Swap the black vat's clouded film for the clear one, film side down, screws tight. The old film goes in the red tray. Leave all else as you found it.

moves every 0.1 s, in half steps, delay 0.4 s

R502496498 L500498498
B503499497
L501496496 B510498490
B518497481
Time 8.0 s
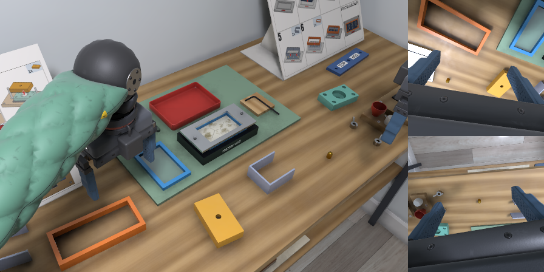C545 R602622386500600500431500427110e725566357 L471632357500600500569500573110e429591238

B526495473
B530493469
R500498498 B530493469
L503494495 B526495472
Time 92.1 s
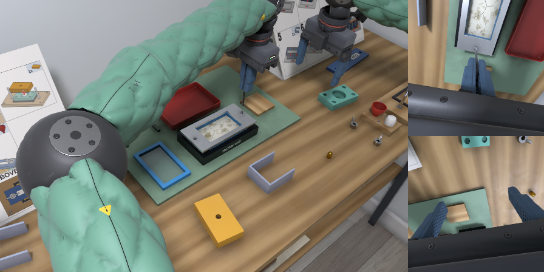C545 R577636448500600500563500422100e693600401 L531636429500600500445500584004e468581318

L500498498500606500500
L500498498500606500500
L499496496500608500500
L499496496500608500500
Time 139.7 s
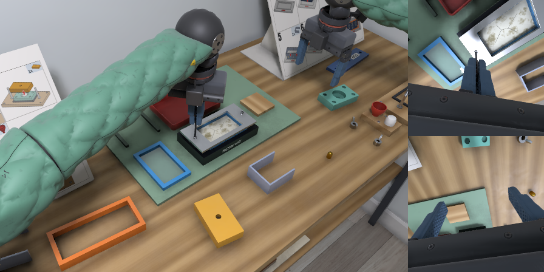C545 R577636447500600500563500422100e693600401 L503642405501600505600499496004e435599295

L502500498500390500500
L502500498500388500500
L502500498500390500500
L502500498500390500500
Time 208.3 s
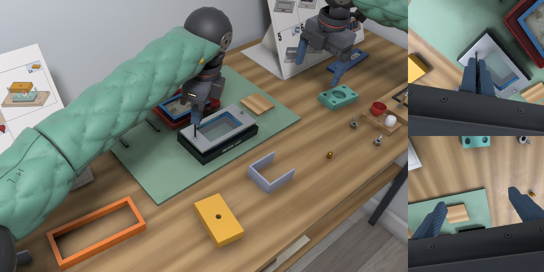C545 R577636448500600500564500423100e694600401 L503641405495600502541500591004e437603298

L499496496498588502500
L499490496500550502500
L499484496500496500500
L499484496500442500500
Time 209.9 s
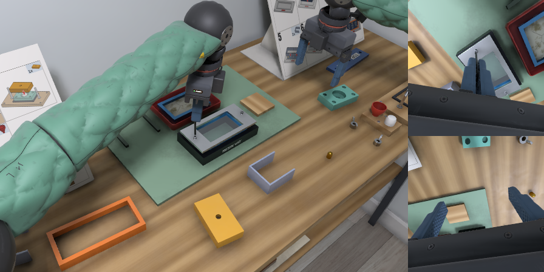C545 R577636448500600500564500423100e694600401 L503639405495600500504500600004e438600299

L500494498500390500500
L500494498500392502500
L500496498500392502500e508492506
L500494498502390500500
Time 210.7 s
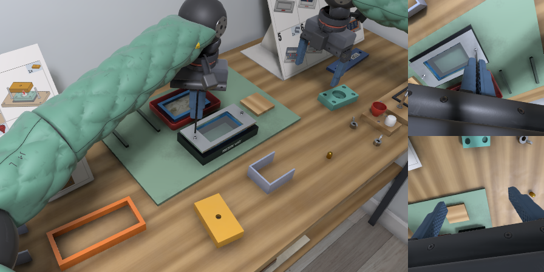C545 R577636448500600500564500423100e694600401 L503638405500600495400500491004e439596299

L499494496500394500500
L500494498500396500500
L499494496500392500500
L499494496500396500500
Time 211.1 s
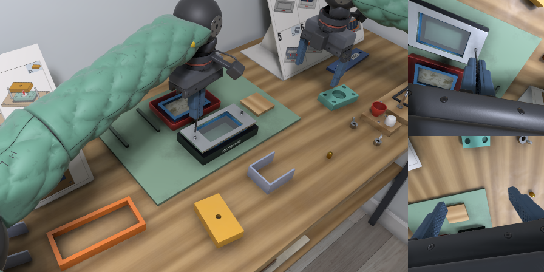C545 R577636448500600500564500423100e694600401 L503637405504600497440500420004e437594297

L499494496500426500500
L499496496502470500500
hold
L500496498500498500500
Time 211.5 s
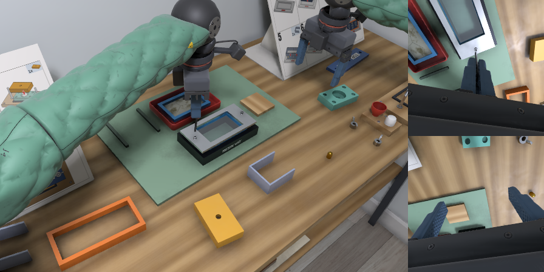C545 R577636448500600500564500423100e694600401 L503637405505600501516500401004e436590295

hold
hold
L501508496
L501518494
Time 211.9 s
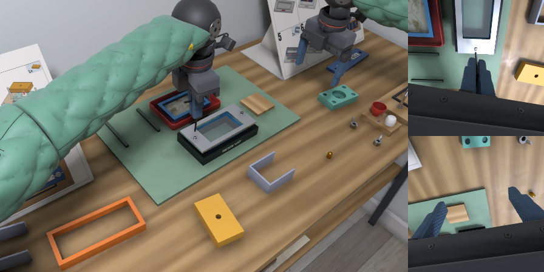C545 R577636448500600500564500423100e694600401 L502637405504600503547500412004e436588294

L499518496
L499510496
L501506496
L500504498
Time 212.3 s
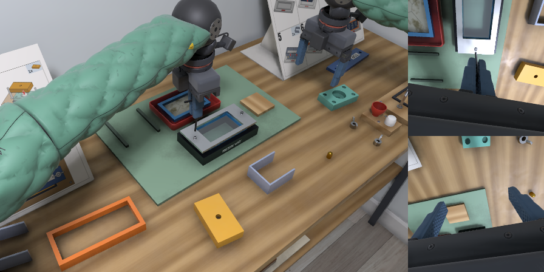C545 R577636448500600500564500423100e694600401 L503637405504600502548500412004e436588294

L500502498
L500504498
hold
hold
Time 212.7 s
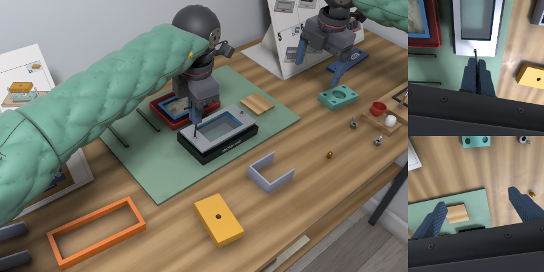C545 R577636448500600500564500423100e694600401 L503641405504600502548500412004e436590294

hold
L500502498
hold
hold
L500502500
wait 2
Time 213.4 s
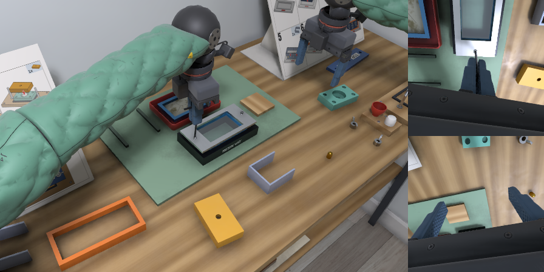C545 R577636448500600500564500423100e693600401 L503641405504600502548500412004e436590294

hold
hold
L500504498
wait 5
L502502498
hold
L502502500
hold
hold
hold
hold
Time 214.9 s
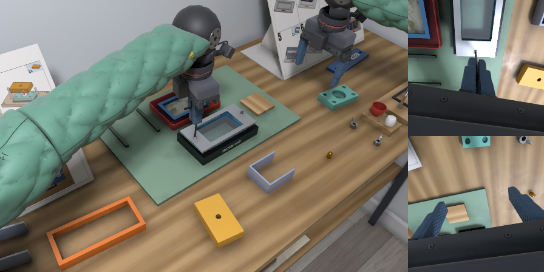C545 R577636448500600500564500423100e693600401 L503641405504600502548500412004e436590295

hold
L500498498
L500500498
hold
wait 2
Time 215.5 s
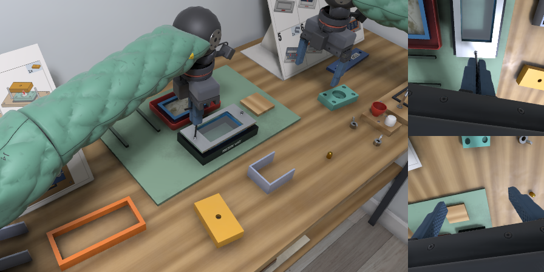C545 R577636448500600500564500423100e694600401 L503642405504600502548500412004e436591295

hold
L500500498500544500500
L500500498500590500500
L500500498502604498500
L500500498502604498500
L501500496502608500500
L502500498502608502500
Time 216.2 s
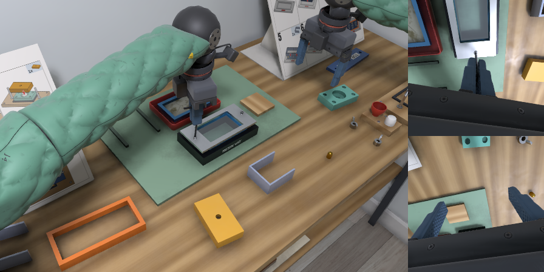C545 R577636448500600500564500423100e694600401 L503642405504600501526500404004e436591295

L502500498500606500500
L502500498500610500500e514512517
L501500496500612500500
L499500496500612500500
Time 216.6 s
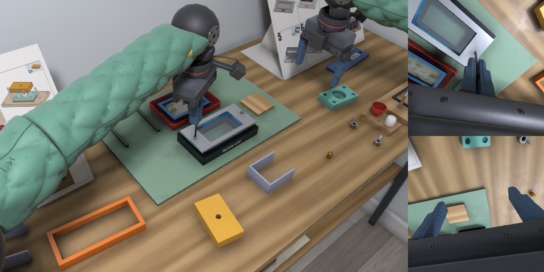C545 R577636448500600500564500423100e694600401 L503642405504600497450500414004e437596297

L499500496500610498500
L499500496500610498500
L501500496500614500500
L501500496500612500500
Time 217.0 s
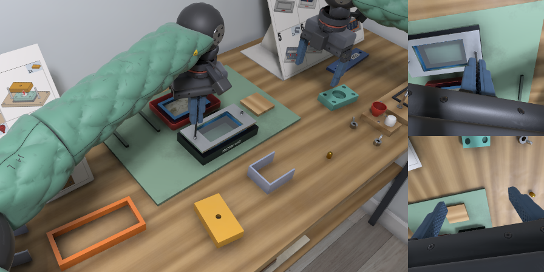C545 R577636448500600500564500423100e694600401 L503642405500600495402499479004e438597299

L499500496500612500500
L499500496500610500500
L499500496500612500500
L499500496500610500500
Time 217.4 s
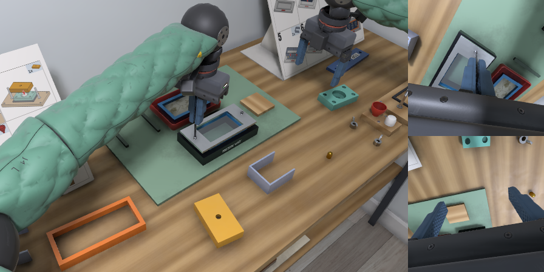C545 R577636448500600500564500423100e694600401 L503642405497600496419500559004e439599300

L499500496500614500500
L499500496498614500500
L499500496498612500500
L499500496500610500500
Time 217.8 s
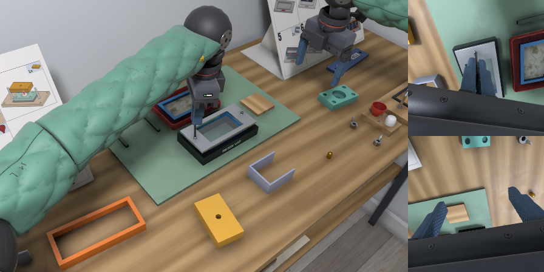C545 R577636448500600500564500423100e693600401 L503642405495600500489500599004e438601299

L499500496500606500500
L500500498500606502500
L500500498500608502500
L500498498500588500500
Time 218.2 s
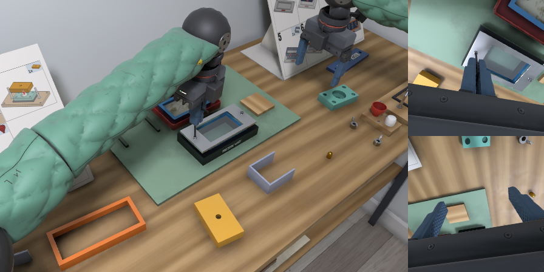C545 R577636448500600500564500423100e694600401 L503642405497600503567500574004e436603298

L499490496500548500500
L499486496500498500500
L499486496500444502500
L501492496500408502500
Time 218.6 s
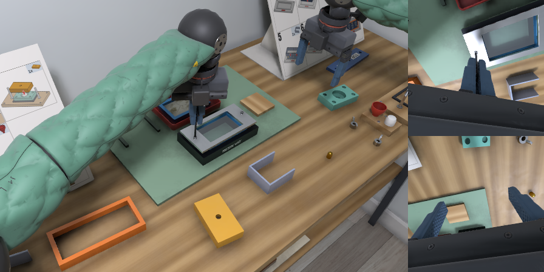C545 R577636448500600500564500423100e694600401 L503642405500600505600500504004e435605297

L502494498500396500500
L500494498500396500500e513488511
L500494498500394500500
L502494498502392500500
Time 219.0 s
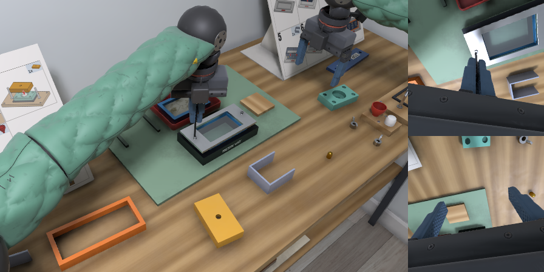C545 R577636448500600500564500423100e694600401 L503640405499600505598500521004e435604297

L502494498502390500500
L499494496500390500500
L499494496500392500500
L500494498500390500500
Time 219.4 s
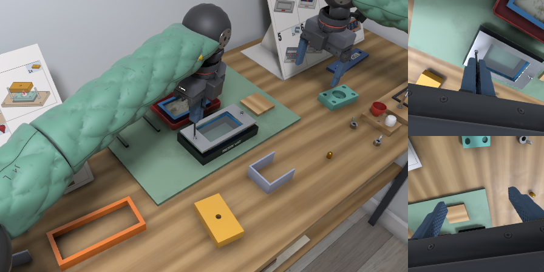C545 R577636448500600500564500423100e694600401 L503640405496600502552500585004e437600298

L500494498500390500500
L499494496500390500500
L499494496500392500500
L500494498500390500500
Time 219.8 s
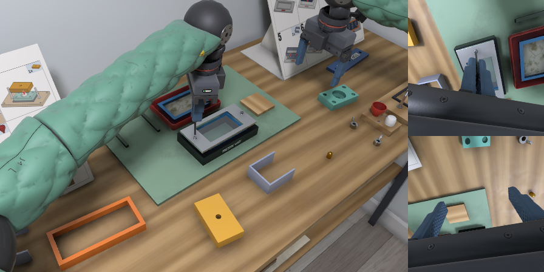C545 R577636448500600500564500423100e694600401 L503639405495600498472500596004e438598299

L502494498500388500500
L500494498500390502500
L499494496500390502500
L499494496500390500500
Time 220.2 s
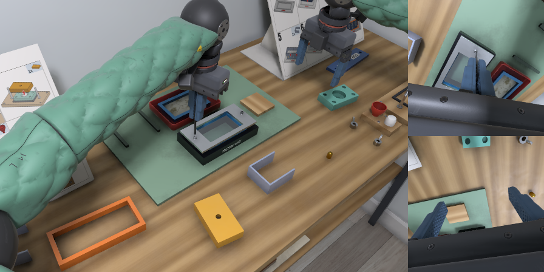C545 R577636448500600500564500423100e694600401 L503639405498600495410501543004e439597299

L500494498502390500500e502490500
L500494498500390500500
L499494496500390500500
L499494496500390500500
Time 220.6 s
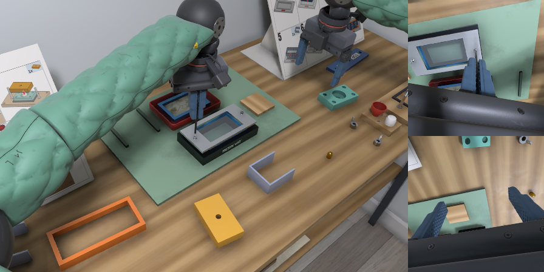C545 R577636448500600500564500423100e694600401 L503638405502600495408500461004e438595299

L502494498500394500500
L502494498500394500500
L499494496500398500500
L499494496502426500500
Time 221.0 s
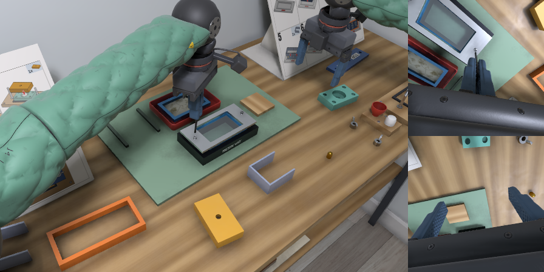C545 R577636448500600500564500423100e694600401 L503638405505600498466500406004e437591296

L499496496500468500500
hold
hold
hold
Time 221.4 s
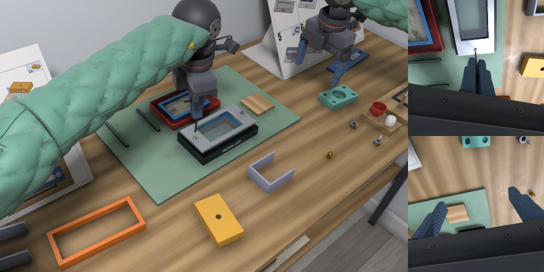C545 R577636448500600500564500423100e694600401 L503637405505600502541500409004e437587294

hold
L500506498
L500514498
L502516498
L500510498
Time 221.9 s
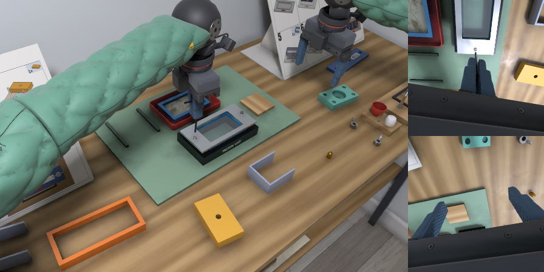C545 R577636448500600500564500423100e694600401 L503637405504600502548500412004e437586294

L499504496
L499502496
L501502496
L502502498
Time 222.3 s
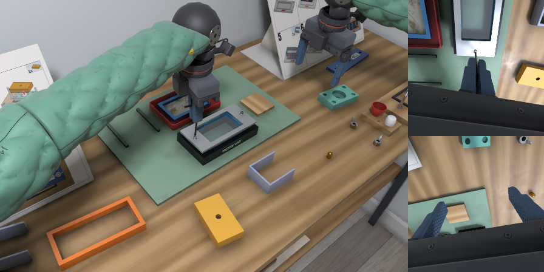C545 R577636448500600500564500423100e694600401 L503640405504600502548500412004e436587294

hold
L499500496
hold
hold
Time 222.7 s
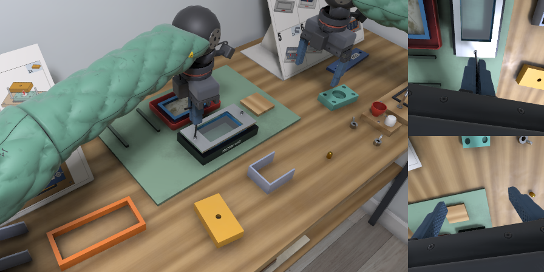C545 R577636448500600500564500423100e694600401 L503641405504600502548500412004e436588294

L500496498500544500500
L500496498500588500500
L502498498500604500500
L502498498500604500500
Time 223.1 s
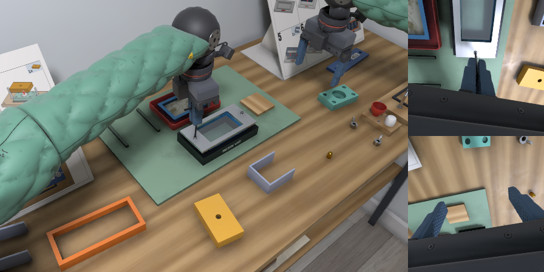C545 R577636448500600500564500423100e694600401 L503642405505600502548500412004e436588294

L501498496502608500500
L501498496502610500500
L501498496500608500500
L502498498498610500500
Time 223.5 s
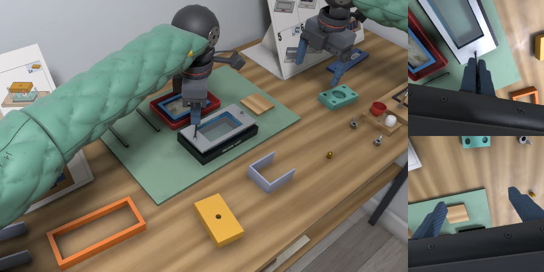C545 R577636448500600500564500423100e694600401 L503642405505600499487499401004e436592296

L501498496498608498500
L501498496500608498500
L501498496500610498500e512512516
L501498496500612498500
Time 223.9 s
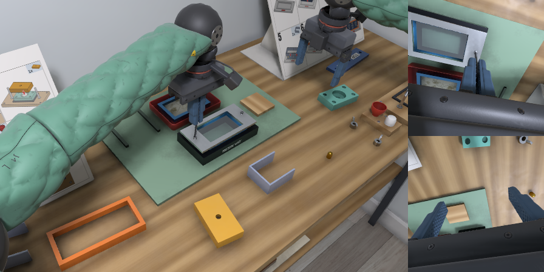C545 R577636448500600500564500423100e694600401 L503642405502600496418500443004e437595298

L501498496500610498500
L501498496500610498500
L501498496498612500500
L501498496500610500500
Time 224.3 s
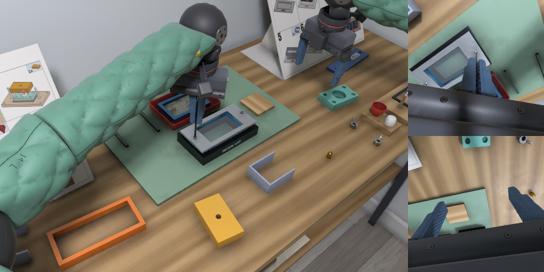C545 R577636448500600500564500423100e694600401 L503642405498600495403500523004e439597299

L499498496500608498500
L499498496498612498500
L499498496498608498500
L501498496498610500500
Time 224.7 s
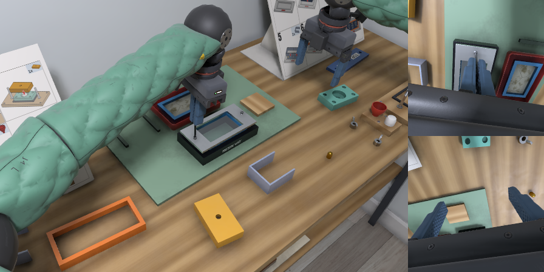C545 R577636448500600500564500423100e694600401 L503642405495600498452499588004e438598299

L499498496500612500500
L499498496498608500500
L499498496498606500500
L499498496498604500500
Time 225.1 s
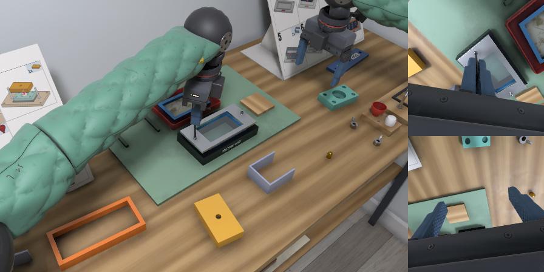C545 R577636448500600500564500423100e694600401 L503642405495600502533500594004e437601298

L499498496498604500500
L499496496498586500500
L499490496498544500500
L499486496500492500500
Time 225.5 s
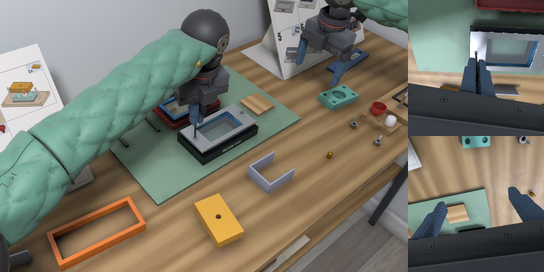C545 R577636448500600500564500423100e694600401 L503642405498600505592500540004e435603297

L499484496500438500500
L499490496500404500500
L502494498500396500500e513486511
L502496498500394500500
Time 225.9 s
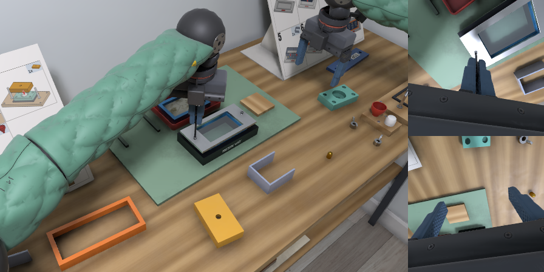C545 R577636448500600500564500423100e694600401 L503641405501600505600500493004e435605297

L502494498500392500500
L499494496500390500500
L499494496500390500500
L502494498500390500500
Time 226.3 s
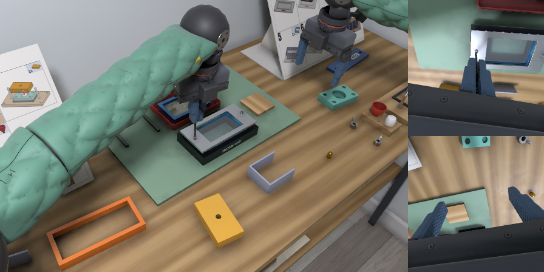C545 R577636448500600500564500423100e694600401 L503640405497600504581500558004e436601297

L502494498500388500500
L500494498502390500500
L499494496502388500500
L499494496500390500500
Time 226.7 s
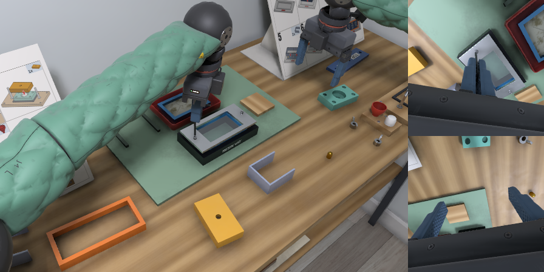C545 R577636448500600500564500423100e694600401 L503639405495600500511500599004e437598298

L500494498500388500500
L502494498500390500500
L500494498500390500500
L500494498500388500500
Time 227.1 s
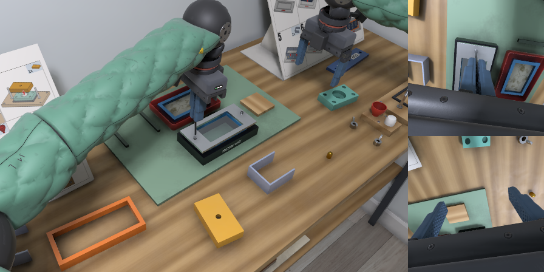C545 R577636448500600500564500423100e694600401 L503639405497600497433500575004e438597299

L500494498500388500500e508490506
L500494498500390500500
L499492496500388500500
L499494496500390500500
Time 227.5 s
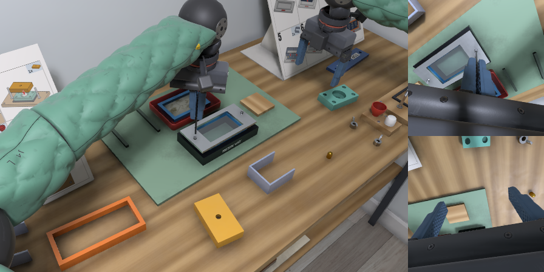C545 R577636448500600500564500423100e694600401 L503638405500600495400500501004e439595299

L500494498500390500500
L500494498500392500500
L500494498500396500500
L499494496500394500500
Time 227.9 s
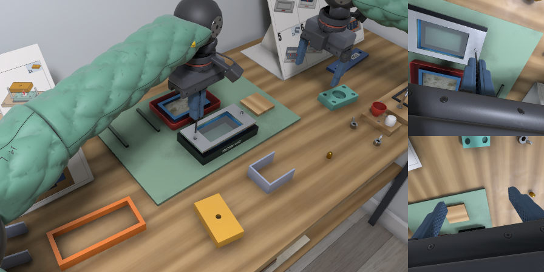C545 R577636448500600500564500423100e694600401 L503637405504600497433500426004e438592297

L499494496500398500500
L499494496500430500500
L500496498500474500500
hold
